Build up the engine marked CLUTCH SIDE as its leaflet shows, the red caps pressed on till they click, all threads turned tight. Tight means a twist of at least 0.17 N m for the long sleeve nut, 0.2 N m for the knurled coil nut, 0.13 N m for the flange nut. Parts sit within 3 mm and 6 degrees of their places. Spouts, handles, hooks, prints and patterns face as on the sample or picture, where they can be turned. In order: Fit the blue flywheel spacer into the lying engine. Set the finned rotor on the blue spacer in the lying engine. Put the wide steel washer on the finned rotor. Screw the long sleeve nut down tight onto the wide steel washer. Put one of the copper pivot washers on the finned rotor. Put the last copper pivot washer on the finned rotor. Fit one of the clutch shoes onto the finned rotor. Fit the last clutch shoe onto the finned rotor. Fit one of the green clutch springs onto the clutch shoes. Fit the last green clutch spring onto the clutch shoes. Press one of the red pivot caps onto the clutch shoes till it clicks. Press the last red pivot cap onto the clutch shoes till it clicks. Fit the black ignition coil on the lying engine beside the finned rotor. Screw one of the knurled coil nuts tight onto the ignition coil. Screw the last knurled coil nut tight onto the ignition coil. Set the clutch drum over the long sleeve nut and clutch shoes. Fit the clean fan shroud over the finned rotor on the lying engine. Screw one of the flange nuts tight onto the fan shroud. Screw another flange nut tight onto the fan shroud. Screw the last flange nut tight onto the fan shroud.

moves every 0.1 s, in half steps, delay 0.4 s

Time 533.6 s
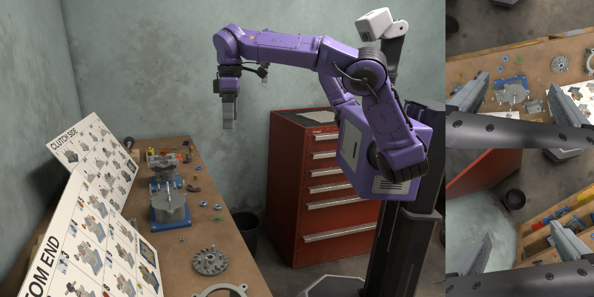C521 R552548633500600500490500401094e604518572 L506556444500600500490500401094e584518419

hold
R500496500 L500496500
R500484500e500484500 L500484500e500484500
R500468500e500468500 L500468500e500468500
R502450500e500452500 L500450500e500452500
R502438500e498450504 L502438500e500448502
R502436500e498450504 L502438500e500448502
R500444500e500450502 L500444500e500448502
R500448500e500450500 L500448500e500450502
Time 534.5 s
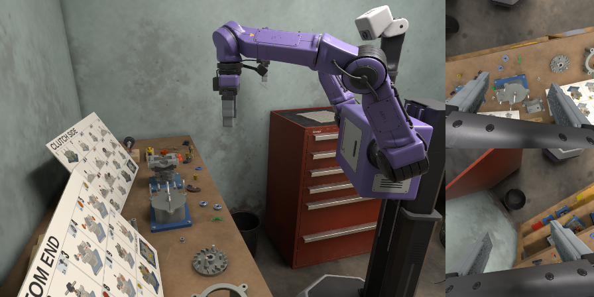C521 R551545633500600500490500401094e604514572 L505553444500600500490500401094e584514419

R500450500e500450500 L500450500e500450500
R500450500e500450500 L500452500e500450500
R500450500e500450500 L500450498e500450500
R500452500e500448500 L500450498e500450500
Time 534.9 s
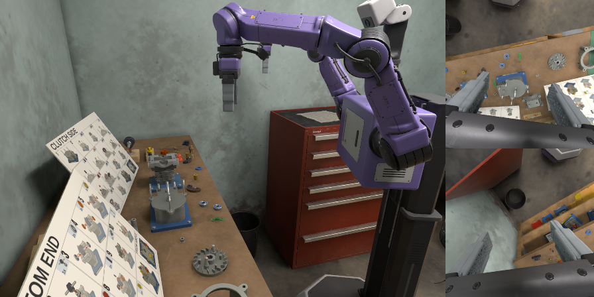C521 R552535633500600500490500401094e604507573 L506543444500600500490500401094e584507419

R500452500e500448498 L500452500e500448498
R500460500e502446494 L500462500e502448496
R500474500e502460494 L500476500e502462496
hold
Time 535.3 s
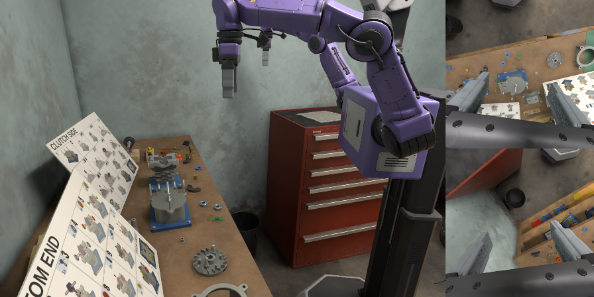C521 R552525633500600500490500401094e604496573 L506533444500600500490500401094e584496419

hold
L500498500
hold
hold
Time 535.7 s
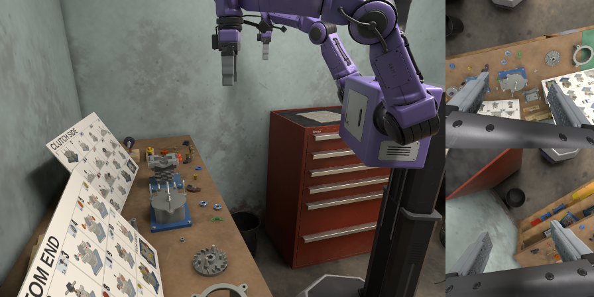C521 R552519633500600500490500401094e604488572 L506527444500600500490500401094e584489419

hold
E496510
E487534
E477561
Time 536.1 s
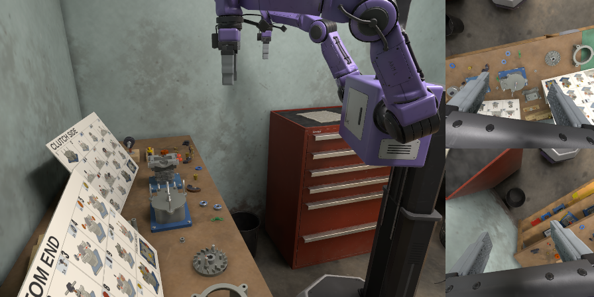C521 R552519633500600500490500401094e604488572 L506527444500600500490500401094e584489419

E472575
E475567
hold
hold
hold
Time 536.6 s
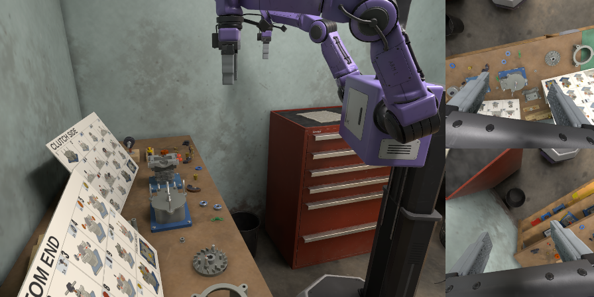C521 R552519633500600500490500401094e604488572 L506527444500600500490500401094e584489419

hold
hold
hold
hold
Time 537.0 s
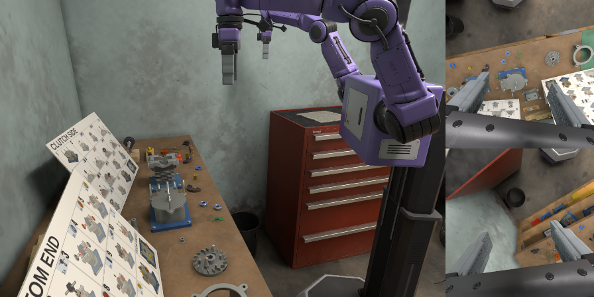C521 R552519633500600500490500401094e604488572 L506527444500600500490500401094e584489419

B502500500
B509500502
B521500504
B533500507
R486504499 B544500509
B553501511
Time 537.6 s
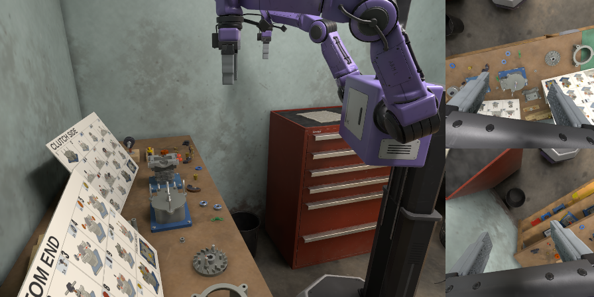C521 R552519633500600500490500401094e604488572 L506527444500600500490500401094e584489419

B561501512
B566501512
B568501511
B568501513
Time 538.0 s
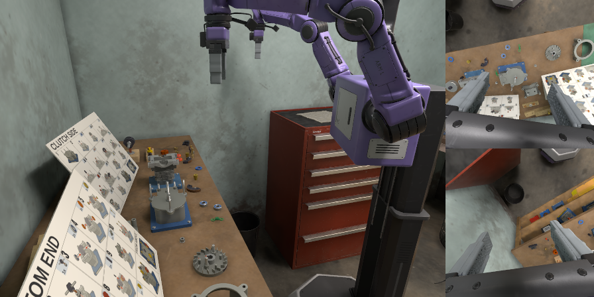C521 R534518632500600500492500400094e584488573 L492526443500600500492500400094e568489419

B567501512
B564501511
B558500510
B549500509
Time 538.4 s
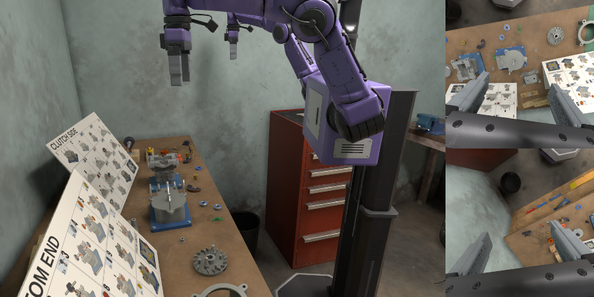C521 R501519630500600500495500400094e553488573 L466527439500600500495500400094e542489418

B539500508
B529500507
B517500504
hold
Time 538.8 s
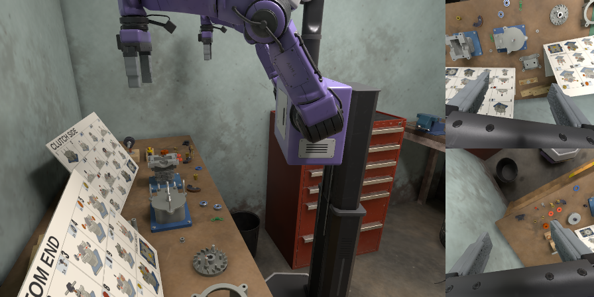C521 R470519628500600500498500400094e526488572 L441527436500600500498500400094e520489417

hold
hold
hold
hold
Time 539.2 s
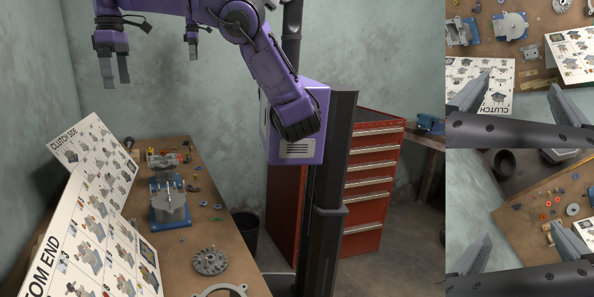C521 R457519626500600500500500400094e517488571 L431527433500600500500500400094e513489417

hold
hold
hold
hold
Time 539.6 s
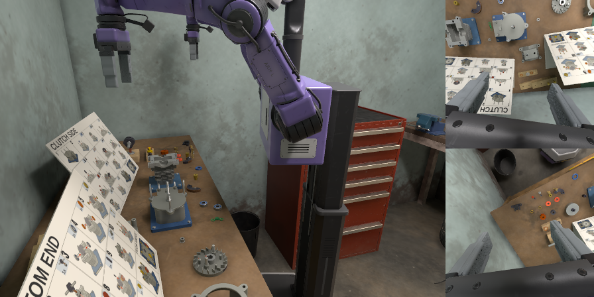C521 R459518626500600500500500400094e517488571 L433526434500600500500500400094e513489417

hold
R498502498500498500500
R496504496500494500500
R494506494500486498500
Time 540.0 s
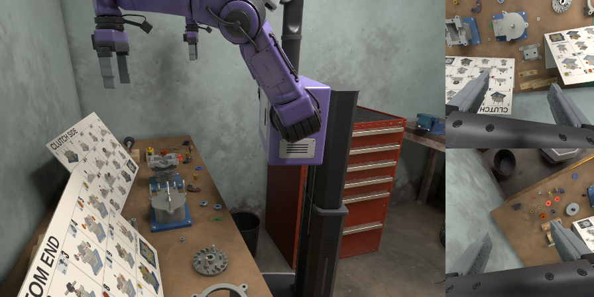C521 R458519626500600500500500400094e517488571 L432527433500600500500500400094e513489417

R494506490500480498500
R490510486500474498500
R486514482502466496500
R484516478502460496500
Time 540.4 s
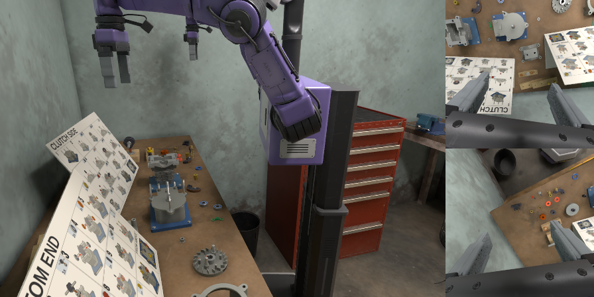C521 R458519626500600500501500400094e517488571 L432527434500600500500500400094e513489417

R482520474502452494500
R480522470500446494500
R476524466500438494500
R474528462500432494500e494500486
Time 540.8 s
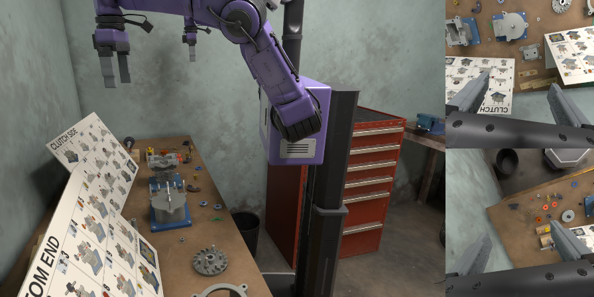C521 R456521623502600501519500402094e517488570 L433527434500600500500500400094e513489417

R472530456500424492500e494498482
R470532450500418490500e494498482
R468532444500410490500e496498484
R468536440500404490500e498498482
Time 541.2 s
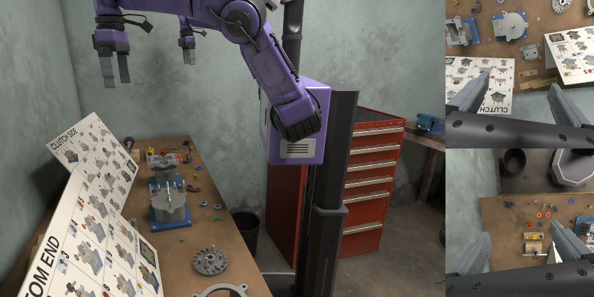C521 R452525618505600502551499414094e516488569 L432527433500600500500500400094e513489417

R468536434500398488500e498498480
R468538428500392486500e498498480
R468540420500386486500e498498480
R468542414498380484500e498498480
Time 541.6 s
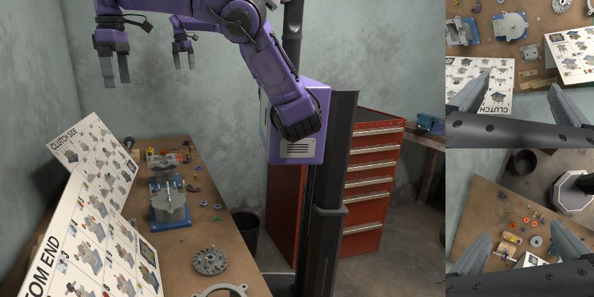C521 R447531609509599506587495451094e515488566 L432527433500600500500500400094e513489417

R468542406498374482500e498498478
R470544404502368480500e498496476
R472548436518362476500e500496474
R472544514544372476500e504496472
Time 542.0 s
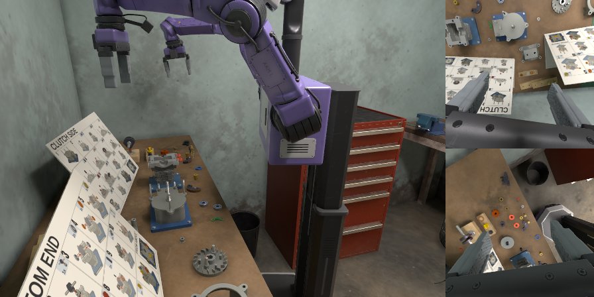C521 R441538596511599513598487516094e515488562 L432527433500600500500500400094e513489417

R472530598570392480500e506494472
R472510650584408482500e508494472
R470492656588414480500e508494472
R468482638584410472500e508494472
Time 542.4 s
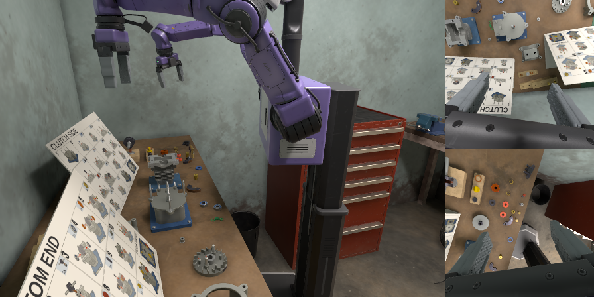C521 R436546582509596527554472580094e515487558 L432527433500600500500500400094e513489417

R466480608578406462500e510494470
R468490576572402452500e510494470
R476510548564400442500e512496470
R478532518548402446500e512496476
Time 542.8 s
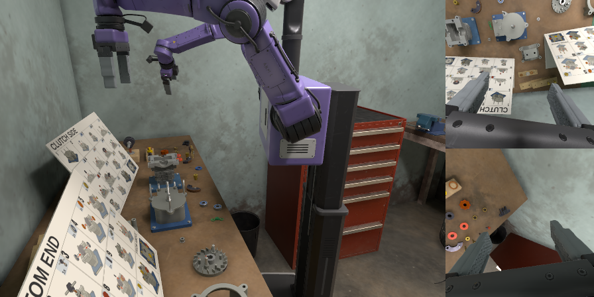C521 R431549603494575566506435575094e515486554 L432527433500600500500500400094e513489417

R470548488514416472500e514494494
R452550454472434506500e514492520
R442544428434454530500e516492542
R446536410412466534500e518492554
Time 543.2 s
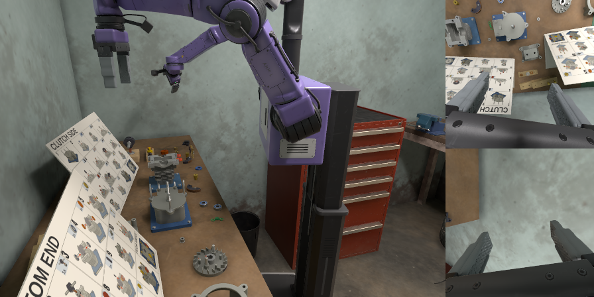C521 R425548619461545580446418520094e517485548 L432527433500600500500500400094e513489417

R462530402400474528500e520494560
R480516412392486522500e522496568
R494498442380502522500e526500582
R502478480368522522500e530506598
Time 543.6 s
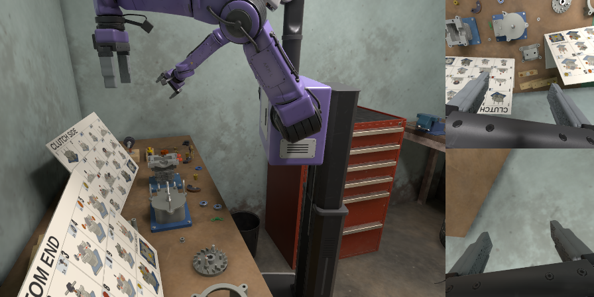C521 R417556610432554550443419510094e520484553 L432527433500600500500500400094e513489417

R504462510360532520500e532514608
R506462506358528512500e532524614
R510496416378486496500
R530542288420426484500e484552594
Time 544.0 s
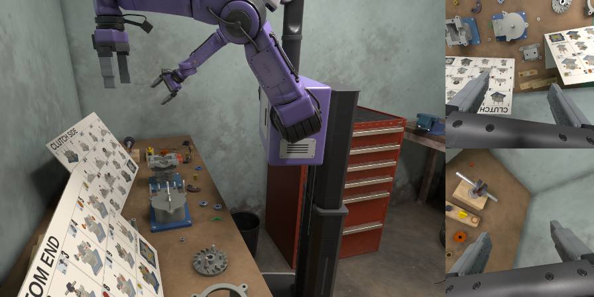C521 R413559596421561506452433557094e524484566 L432527433500600500500500400094e513489417

R566568200460378486500e460558574
R610558188484360496500e452560560
R648534230490358506500e456562554
R672510288492364514500e462562550
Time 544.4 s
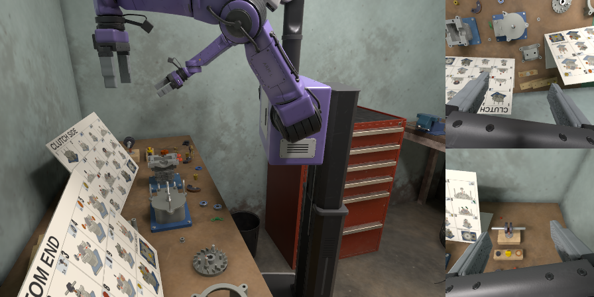C521 R414556589419548466458495591094e527489584 L433526434500600500500500400094e513489417

R682498350492370520500e468564548
R676490402494380528500e474562546
R658490446498388534500e480562544
R634494482500398540500e486560542
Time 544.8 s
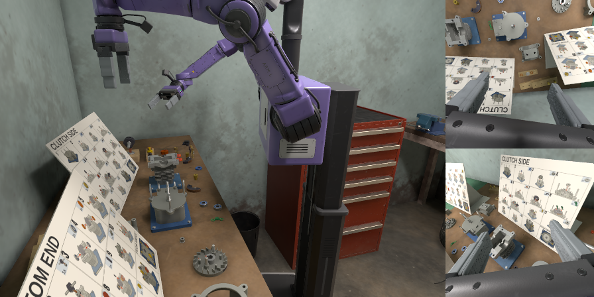C521 R433565537473542414405505532094e519500594 L432527433500600500500500400094e513489417

R610500514504406544500e490560538
R586506538508416546500e496556536
R560510556512426550500e500552532
R536514566516436552500e504548530
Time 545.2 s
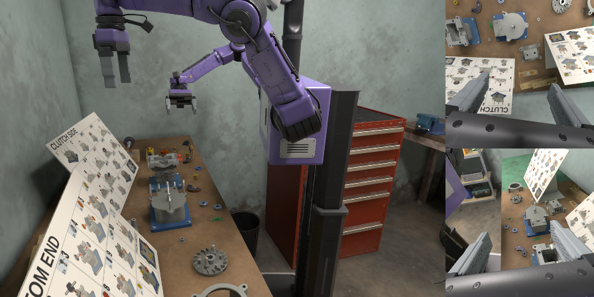C521 R460564521525540412405492469094e517507600 L432526434500600500500500400094e513489417

R514514572518444552500e506546528
R496512576520452552500e510542526
R480510578522460550500e512538524
R470506580524468550500e514536522
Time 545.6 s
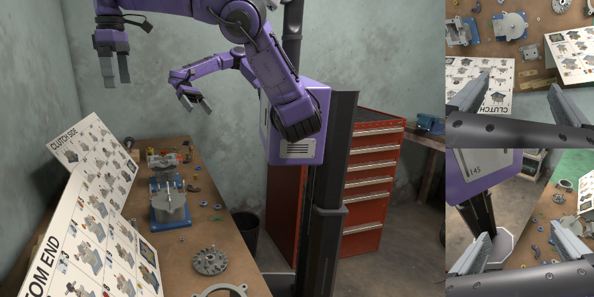C521 R477564526553555436439472426094e516517607 L432527433500600500500500400094e513489417

R464502582526474548500e516532520
R462496580526480544500e516530518
R462492578524486540500e518526516
R462488572524490538500e518520514
